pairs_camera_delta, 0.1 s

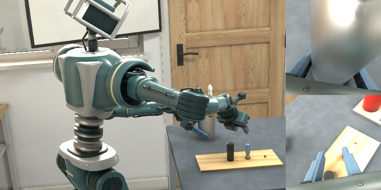R 384 134 1756, 48 50 72, 77 15 -62, 36. L 294 168 2031, 81 54 -24, -45 30 -84, 74. Base. Camera 822, -6 -95 -30

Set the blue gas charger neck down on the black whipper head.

R: position x=+6 y=+14 z=-14 rotation rx=+2.0 ry=-7.4 rz=-4.7 | L: position x=+0 y=+0 z=+0 rotation rx=+0.0 ry=+0.0 rz=+0.1 grip=-10 | base forward=+0 left=+0 turn_left=+0.0
